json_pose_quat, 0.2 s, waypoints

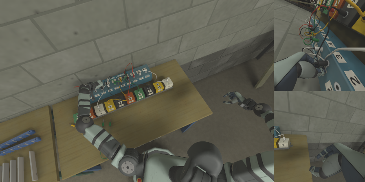R 505 -304 1069, 7 57 -82, 99 -13 -1, 16, tips 12 19 104, 13 59 105, 5 36 62, -8 34 56. L 568 571 928, 27 28 -92, -74 67 -2, 0, tips 12 -37 105, 14 -45 106, 5 -36 62, -8 -34 55. Base. Camera 68 127 1915, 45 13 -89, 15 -99 -6
{"right": {"position": [0.505, -0.304, 1.069], "rotation": [0.200, -0.718, -0.627, -0.224], "gripper": 0.016, "thumb": [0.012, 0.019, 0.104], "index": [0.013, 0.059, 0.105], "middle": [0.005, 0.036, 0.062], "ring": [-0.008, 0.034, 0.056]}, "left": {"position": [0.568, 0.571, 0.928], "rotation": [0.187, -0.400, 0.894, 0.074], "gripper": 0.000, "thumb": [0.012, -0.037, 0.105], "index": [0.014, -0.045, 0.106], "middle": [0.005, -0.036, 0.062], "ring": [-0.008, -0.034, 0.055]}, "base": [0.000, 0.000, 0.000]}

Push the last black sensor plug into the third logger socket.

{"right": {"position": [0.506, -0.304, 1.069]}, "left": {"position": [0.572, 0.575, 0.925], "rotation": [0.187, -0.400, 0.894, 0.075], "thumb": [0.014, -0.055, 0.098], "index": [0.018, -0.025, 0.097], "middle": [0.005, -0.036, 0.059], "ring": [-0.008, -0.034, 0.053]}}
